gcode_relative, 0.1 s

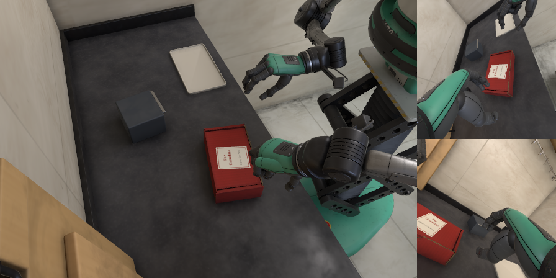R 414 -20 156, 61 1 -79, 79 1 61, 44, tips 15 17 124, 24 76 125, 7 76 125, -10 40 66, -21 39 60. L 442 250 175, -1 0 -100, -58 81 1, 58, tips 15 -10 124, 24 -83 125, 6 -83 125, -10 -41 66, -22 -39 60. Base. Camera 632 571 743, -9 -61 -79, -99 15 0

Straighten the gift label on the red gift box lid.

M2
